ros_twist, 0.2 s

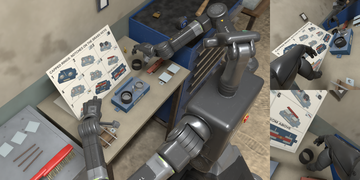R 541 -193 80, 29 1 -96, 94 -16 29, 76, tips 15 2 124, 24 92 125, 6 92 125, -10 41 66, -21 39 59. L 449 227 122, 28 -31 -91, -62 67 -41, 55, tips 15 -12 124, 24 -82 126, 6 -81 125, -10 -40 66, -21 -39 59. Base. Camera -118 660 1157, 39 -48 -78, -77 -63 0

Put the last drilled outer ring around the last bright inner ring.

right_twist: {linear: {x: 0.027, y: -0.001, z: -0.036}, angular: {x: -0.01, y: 0.39, z: 0.00}}
right_gripper: {position: 0.076}
right_thumb: {thumb_x: 0.000, thumb_y: 0.000, thumb_z: 0.000}
right_index: {index_x: 0.000, index_y: 0.000, index_z: 0.000}
right_middle: {middle_x: 0.000, middle_y: 0.000, middle_z: 0.000}
right_ring: {ring_x: 0.000, ring_y: 0.000, ring_z: 0.000}
right_little: {little_x: 0.000, little_y: 0.000, little_z: 0.000}
left_twist: {linear: {x: 0.000, y: 0.000, z: 0.000}, angular: {x: 0.00, y: 0.00, z: 0.00}}
left_gripper: {position: 0.055}
left_thumb: {thumb_x: 0.000, thumb_y: 0.000, thumb_z: 0.000}
left_index: {index_x: 0.000, index_y: 0.000, index_z: 0.000}
left_middle: {middle_x: 0.000, middle_y: 0.000, middle_z: 0.000}
left_ring: {ring_x: 0.000, ring_y: 0.000, ring_z: 0.000}
left_little: {little_x: 0.000, little_y: 0.000, little_z: 0.000}
cmd_vel: {linear: {x: 0.000, y: 0.000}, angular: {z: 0.00}}
